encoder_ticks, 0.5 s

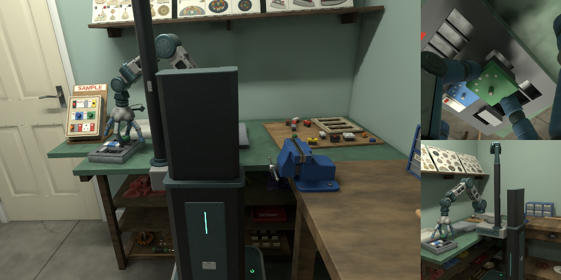R joints -4 -78 29 100 0 43 -89, 286 449 92, 2 14 -99, -99 15 0, 38, tips 0 -28 156, 97 0 156, 0 29 156, -98 0 156. Torso joints 579. Base. Camera -894 -99 539, 92 10 -37, 8 -100 -6
2000,1160,2379,3181,2051,2541,1033,38,0,-28,156,97,0,156,0,29,156,-98,0,156,579,0,0,2048

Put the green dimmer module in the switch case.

2000,1164,2403,3184,2044,2518,1034,24,0,-3,143,97,0,156,0,-9,133,-98,0,155,579,0,0,2048
